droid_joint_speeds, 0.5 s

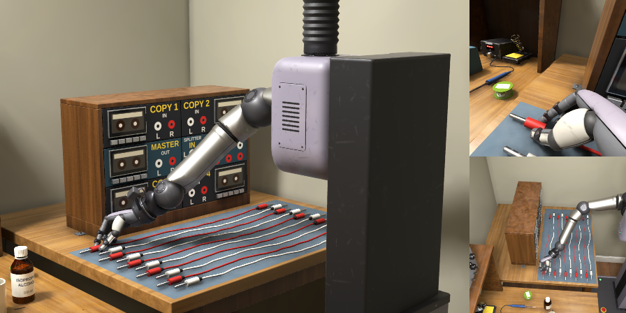R joints 81 2 44 63 -14 15 7, 581 146 812, 1 68 -73, 100 -1 0, 3, tips 14 27 105, 14 50 107, 6 36 63, -9 34 56. Torso joints 819. Base. Camera -802 1023 1334, 71 -68 -19, -69 -72 0

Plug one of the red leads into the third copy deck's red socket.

[0.19, 0.03, -0.07, 0.20, 0.13, 0.06, 0.00, 1.00, 0.003, 0.028, -0.013, 0.004, -0.026, -0.013, 0.000, 0.000, -0.009, 0.000, 0.000, -0.007, 0.000, 0.000, 0.000, 0.000]
